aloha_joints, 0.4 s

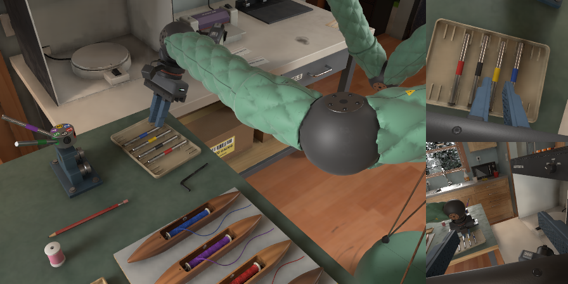R joints 5 30 30 135 -116 62 -11, 641 -461 323, 93 36 -7, 36 -93 2, 110. L joints 81 6 -91 69 -121 91 106, 935 -110 64, 31 28 -91, 67 -74 0, 17. Torso joints 643. Camera 807 681 643, -2 -77 -64, -100 2 0
[1.421, 0.108, -1.594, 1.208, -2.120, 1.591, 1.858, 0.15, 0.089, 0.528, 0.523, 2.352, -2.030, 1.083, -0.196, 1.00, 0.643]

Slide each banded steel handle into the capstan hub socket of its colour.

[1.401, 0.109, -1.605, 1.180, -2.134, 1.557, 1.837, 0.15, 0.090, 0.527, 0.522, 2.351, -2.031, 1.083, -0.196, 1.00, 0.643]
